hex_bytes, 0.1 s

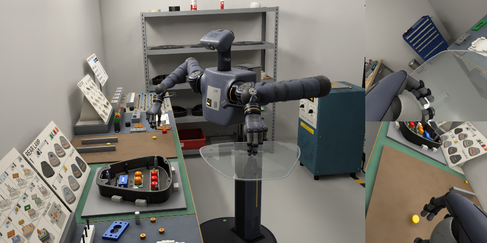R -182 648 2078, -1 100 0, -43 -1 -90, 39, tips 15 19 125, 24 74 126, 7 74 125, -9 40 66, -21 39 60. L 231 500 1244, 0 98 -19, 2 19 98, 7, tips 15 -36 124, 24 -57 125, 6 -58 126, -10 -43 56, -22 -42 51. Base. Camera 734, -1 29 96, 100 4 0

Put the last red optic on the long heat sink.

7FB7067FE8068027F796D800800800800800800800800800800800800800800800800800800800800800FFF800800800800800800800800800800800800800800800800800800
